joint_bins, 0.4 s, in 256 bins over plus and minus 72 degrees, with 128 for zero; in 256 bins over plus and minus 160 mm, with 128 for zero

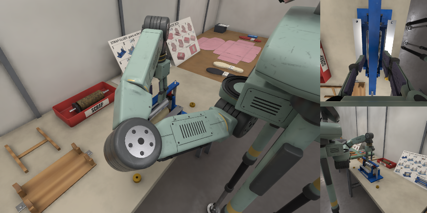R joints -73 101 55 131 58 108 23, 518 32 990, 0 0 -100, -100 -2 0, 46. Torso joints 604. Base. Camera 195 463 1385, 44 -62 -65, -81 -59 3

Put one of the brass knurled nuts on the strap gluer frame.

102 131 121 128 120 130 100 97 128 128 128 128
